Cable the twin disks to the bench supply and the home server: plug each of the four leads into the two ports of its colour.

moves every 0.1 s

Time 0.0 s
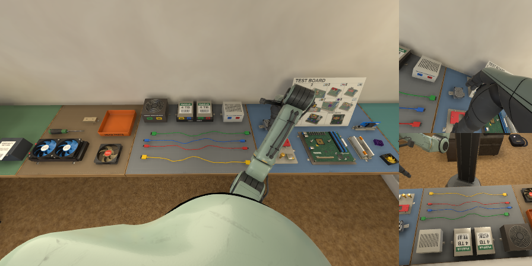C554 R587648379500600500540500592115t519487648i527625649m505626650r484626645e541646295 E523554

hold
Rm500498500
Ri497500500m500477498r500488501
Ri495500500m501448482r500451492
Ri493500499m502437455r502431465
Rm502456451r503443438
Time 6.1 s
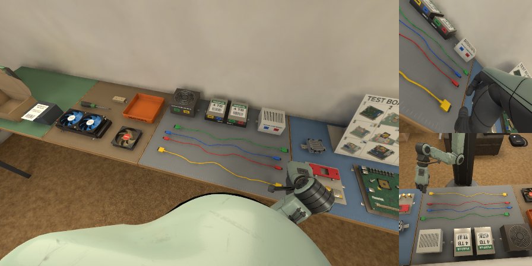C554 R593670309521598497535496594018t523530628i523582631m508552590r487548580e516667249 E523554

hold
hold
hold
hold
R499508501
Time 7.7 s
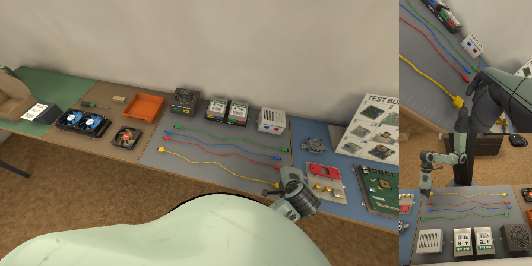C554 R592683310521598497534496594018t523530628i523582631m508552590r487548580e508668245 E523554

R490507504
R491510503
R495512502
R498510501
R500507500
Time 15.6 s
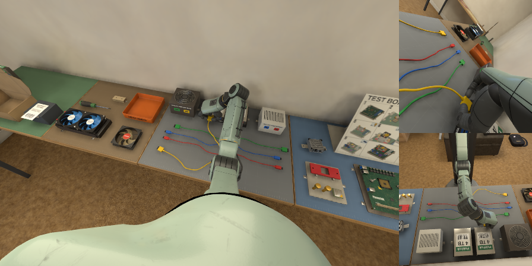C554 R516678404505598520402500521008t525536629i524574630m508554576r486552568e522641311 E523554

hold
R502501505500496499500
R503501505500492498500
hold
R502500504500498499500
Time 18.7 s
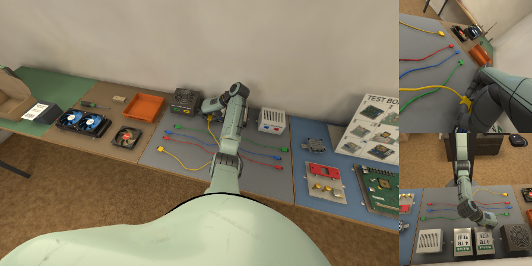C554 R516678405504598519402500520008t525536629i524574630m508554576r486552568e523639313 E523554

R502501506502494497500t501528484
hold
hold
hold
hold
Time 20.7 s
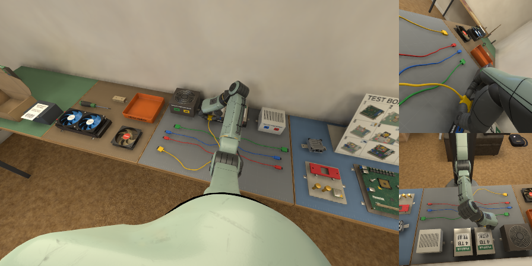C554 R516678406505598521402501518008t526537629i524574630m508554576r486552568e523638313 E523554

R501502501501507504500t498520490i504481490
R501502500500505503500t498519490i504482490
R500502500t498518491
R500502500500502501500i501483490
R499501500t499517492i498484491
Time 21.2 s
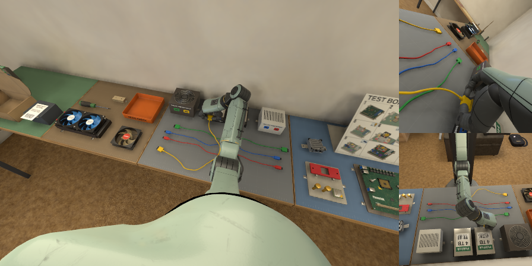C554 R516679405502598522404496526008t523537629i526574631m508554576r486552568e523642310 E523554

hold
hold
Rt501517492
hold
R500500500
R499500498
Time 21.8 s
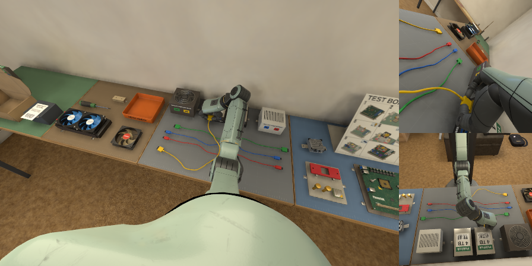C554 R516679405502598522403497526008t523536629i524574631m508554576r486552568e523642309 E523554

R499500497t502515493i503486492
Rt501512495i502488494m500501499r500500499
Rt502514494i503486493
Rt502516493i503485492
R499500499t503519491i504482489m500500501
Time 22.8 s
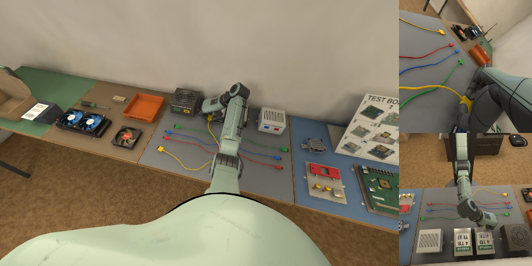C554 R516678406503598521402499521009t526536629i524573631m508554576r486552568e523640312 E523554

R501501506500499499500
R501501504500501500500
R501501502500502501500
R501501501500503501500
R501501500500502501500
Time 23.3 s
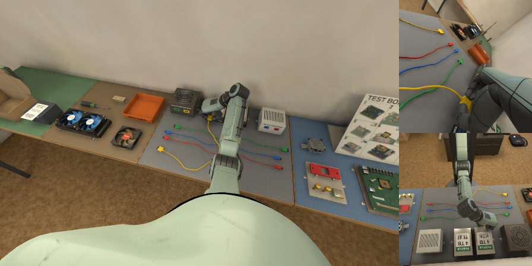C554 R516678406504598521403499523009t526536629i524573631m508554576r486552568e523640311 E523554

R501501500500501501500
R501501500500501501500
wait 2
Rt500514495i502487494
Rt501500500i500499500
Rt500499500i500501500
hold
Rt500499500i500501500
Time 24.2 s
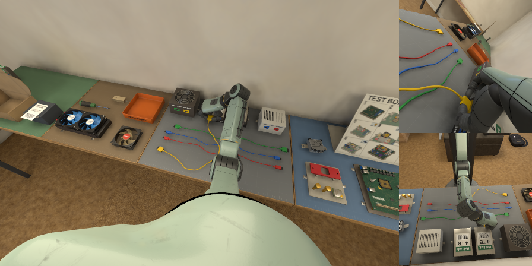C554 R516678406503598521403498524011t526535629i524575631m508554576r486552568e523641310 E523554

Rt500498500
Rt500494500i499505499m500500501
Rt498493500i499508499m500499506r500498505
Rt497497500m500500507r501497508
R500500500t498501500i500502500m500500507r501497508
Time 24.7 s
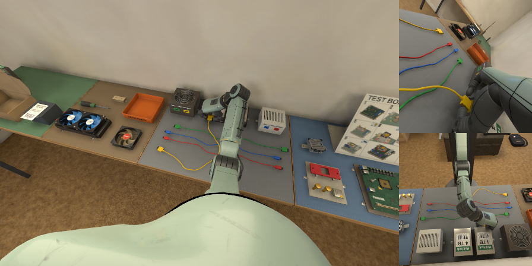C554 R516679406503598521403498524021t524528629i523583630m508554581r486550572e523641310 E523554

Rt499502499m500499506r500499506
Rm500499505r500500504
Rt499501500m500499504
R500499500
R500494498r500500501
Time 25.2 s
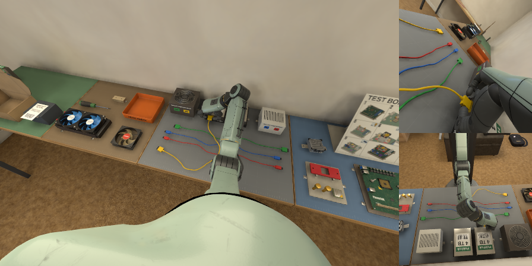C554 R516679406503598521403498524018t522531629i523582630m508553589r487549579e523641310 E523554

R501486494500501500500
R505482485500505500500
R512482475500510500500
R518484469500514500500
R529487465499520500500
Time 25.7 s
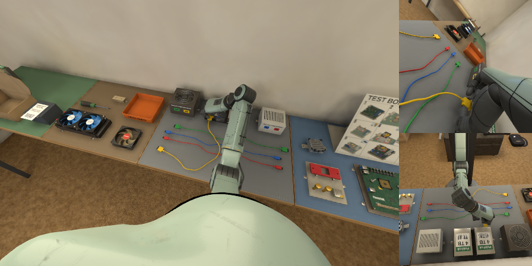C554 R521670396506598521407498537018t522531629i523582630m508552589r487549580e523647302 E523554

R541490462499525500500
R549495464499527500500
R554500468499527500500
R557503470499527499500
R557503471499527499500
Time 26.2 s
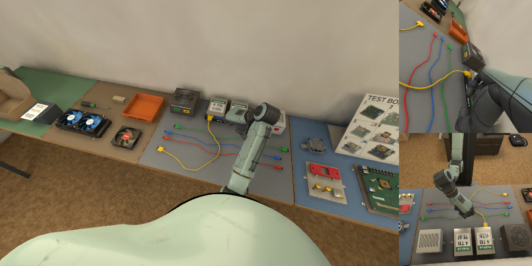C554 R548668376515598515436498577018t522531629i523582630m508552589r487549580e527657284 E523554

R557502470499528499500
R557502470499528499500
R556502470499528499500
R557503470499528499500
R556506471499528499500
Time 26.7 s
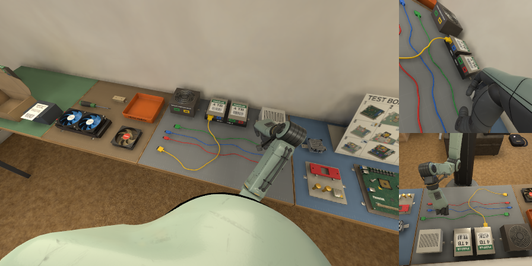C554 R578669359520598505483499599017t522531629i523582630m508552589r487549580e530660274 E523554

R554510471499527499500
R544520475499524499500
R533530480499521499500
R521529486499515499500
R513521491500509499500
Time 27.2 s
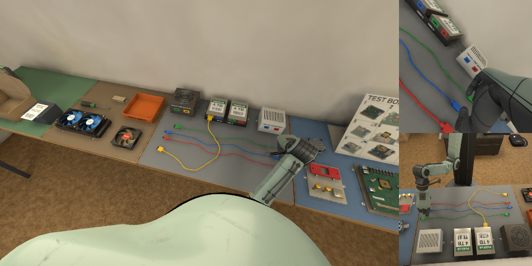C554 R599680346519598495524500597017t522531629i523582630m508552589r487549580e530662267 E523554

R506511496500505499500
R502504499
hold
R500500500
R499500500t500501500i500499500
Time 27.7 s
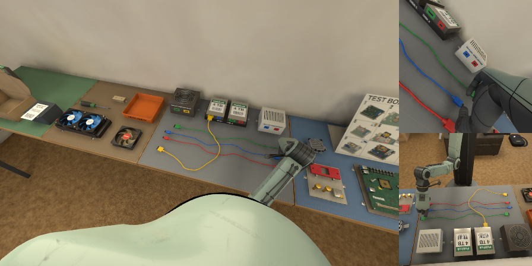C554 R601683345520598494528500596017t522531629i523582630m508552589r487549580e528663265 E523554

R496501501
R493502502t501506498i501494498m500500499r500500499
R491505503t500501500i500499500m500500501r500499500
R491509503500499500500i500499500m500500501r500499500
R495511504t500507498i501492498m500500498r500500498
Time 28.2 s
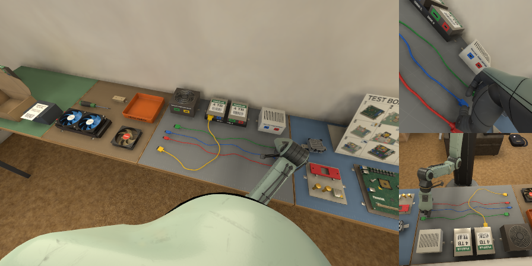C554 R597686346520598494528500596013t522533629i523579630m508552590r487548580e526664264 E523554

R500509505t500499500i500500501m500501500r500501500
R501507505t500502499i500498500m500500501
R500507503t499497501i499504501
R500506501t500499501
hold
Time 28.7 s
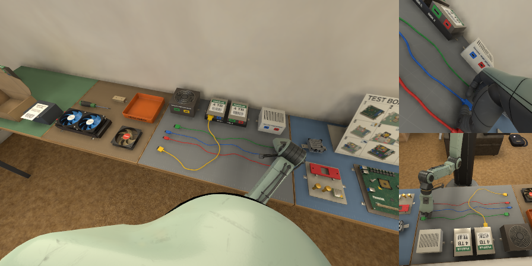C554 R598688348520598494527500596010t522535628i524576629m508552590r487549580e526664265 E523554

Rt501498501
Ri500503502
Rt501500501i500502502
Rt500504501i500498502
Ri500497502
Rt500504500
Rt500503500i500496501
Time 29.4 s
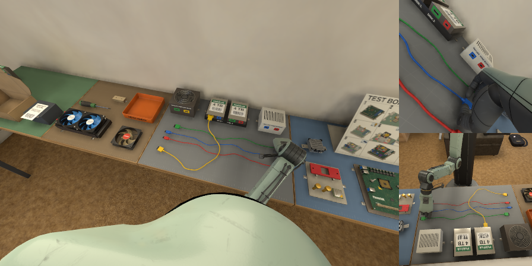C554 R598688349520598495527499596006t522538629i524575630m508552590r487549580e526664265 E523554

Ri500496501
Rt500502500i500496501
Rt500503500i500496501
Rt500500499i500499500
Rt501506496i501493497m500500497r500500498
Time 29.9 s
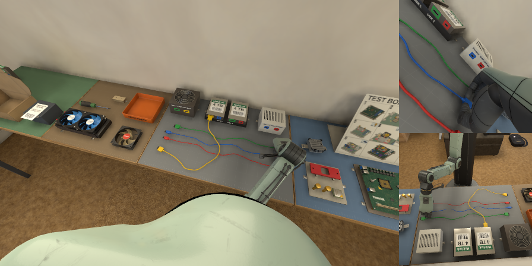C554 R598688349520598495528499596003t522540629i524572630m508552590r487549580e526664265 E523554

Rt502512493i502488494m500499496r500500496
Rt502514493i503487493m500500496
R499503499t502514494i503486494m500500496r500500497
R499497499m500500496r500500497
R498489499m500500496r500500497
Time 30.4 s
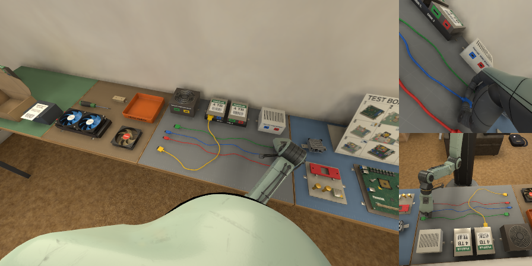C554 R597688348520598495528500596000t522542628i526571630m508552583r487549574e526664265 E523554

R495479502500497500500t502513494m500500496r500501497
R490471505500493500500t501508496i500491495m500500496r500501497
R481463510501486500500t501505498i499494497m500500496r500501497
R472459514501480500500t501507497i500493496r500501497
R463468518501476500500t501509496i501491495m500501498r500501497
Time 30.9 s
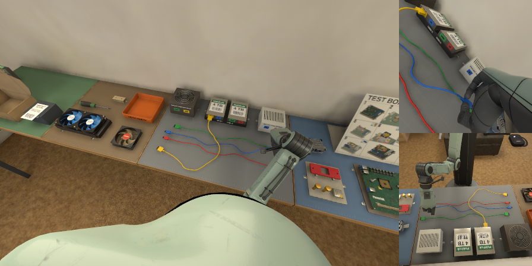C554 R589671353521598500508498600001t522541628i525570630m508552577r487550569e530661270 E523554

R457481521502473501500t502511495i502490495r500501498
R453492522502473501500t502512494i502488494m500502499
R452498523502473501500t502514493i502487492m500501499
R451501524502473502500i502486492
R452502523501473502500
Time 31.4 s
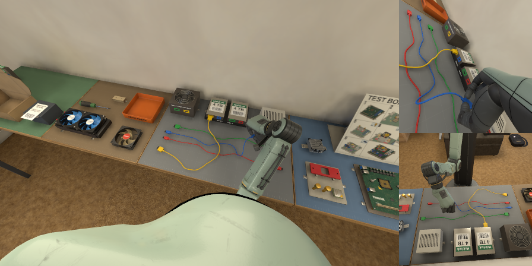C554 R564666366518598513459495591002t522541628i524570630m508554576r487551567e529660276 E523554

R452502523501473502500
R451502524502472502500
R452503524502472503500
R453506524501473503500
R457517525501474502500
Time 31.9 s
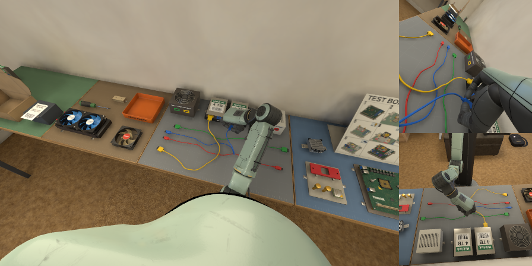C554 R537668379506598521419492558002t522541628i524570630m508554575r487551567e527655287 E523554

R462527528501476502500
R474527529501482503500
R486520527501488502500
R496510523501494501500
R502503518
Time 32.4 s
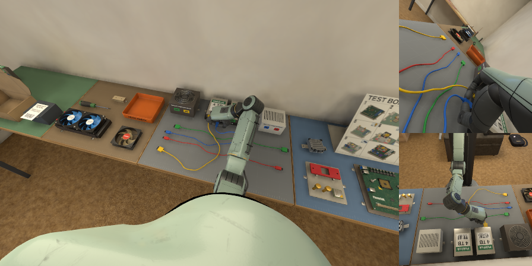C554 R525679394497597523406489532002t522541628i524570630m508554575r487551567e527648299 E523554

R503500510
R502500503t502513494i503487493
Rt501509496i502491495r500501499
Rt501505498i501494497
hold
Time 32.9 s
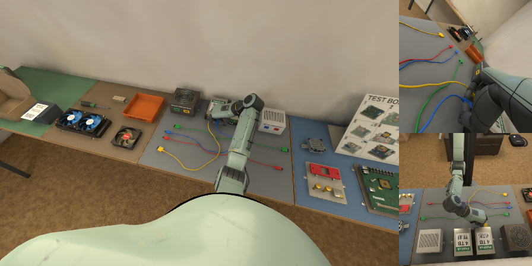C554 R526679397497597523406489532002t522541628i525570630m508554575r487552567e527647301 E523554

hold
R501499503499499500500
R502498506497499501500
R502498506
R501500505
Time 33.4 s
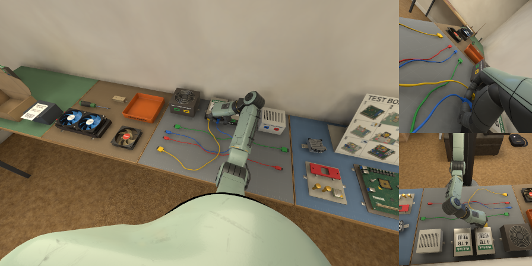C554 R527678398495598520406489531002t523541629i524570630m508554575r487552567e529644304 E523554

R501500503
R501500502
Rr500499501
R500500502500499500500i501494496
R501500503500499499500
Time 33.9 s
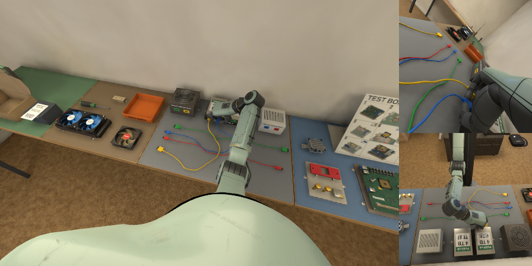C554 R527679400495598520405489531002t523541629i524570630m508554575r487552567e529643306 E523554

R501500503500499499500
R501500502500499499500t500507497i501493496
Rt500509496i502491495
Rt500511495i502490494
Rt500512495i502488494
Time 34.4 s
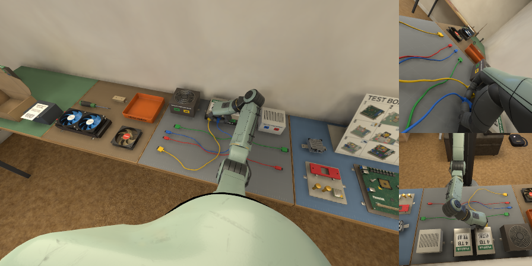C554 R527678400496598520405490529002t523541628i524570630m508554575r487551567e529642307 E523554

Rt501514494i503487493
Rt501514493i503486492
Rt501515493
R500500502500499500500t502523487i503479486m500500501
R500500502500499499500t503525485i504477484
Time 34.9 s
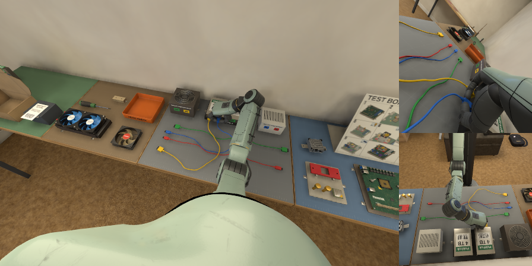C554 R527678400496598520405490529002t523541628i525570630m508554576r487551567e529642307 E523554

R500500502499499499500t503527484i505475483
R500500502499498499500
R501500503500498499500m500500499
R501501503500498499500
R501501504500498499500
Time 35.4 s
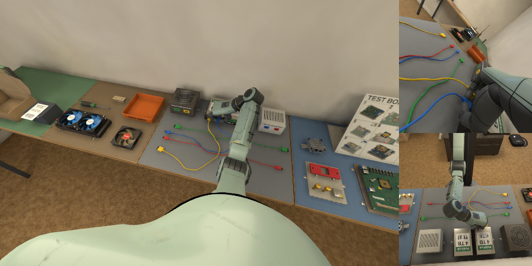C554 R527678401497598519404492525002t523541629i524570630m508554576r487551567e529641308 E523554

R501500504500498498500
R501500504
R501501505500499499500
R501501505500499499500
hold
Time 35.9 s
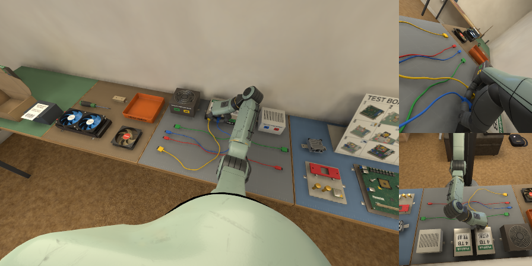C554 R527678401499598519403494522002t524541629i524570630m508554575r487551567e529640310 E523554

hold
R502501505500497499500
R502500505500494497500
R502500505500495498500
hold
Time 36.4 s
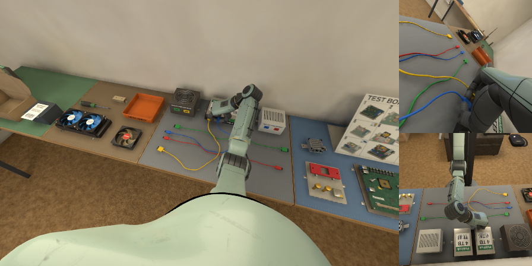C554 R528678401500598519401497516002t525541629i524570630m508554575r487551567e529638312 E523554

hold
hold
hold
hold
R500501504500505502500
R500501505501509504500
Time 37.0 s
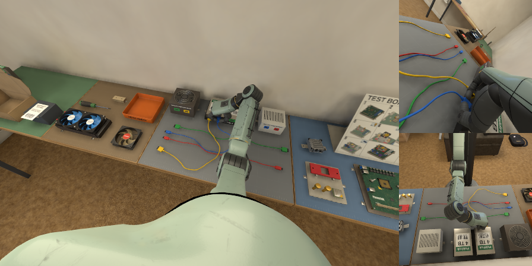C554 R527678401499598519402495520002t525541629i524570630m508554575r487551567e529639311 E523554

R500501504501507503500
hold
R501500505
hold
R501501505501499500500t501527484
R501501505502496498500
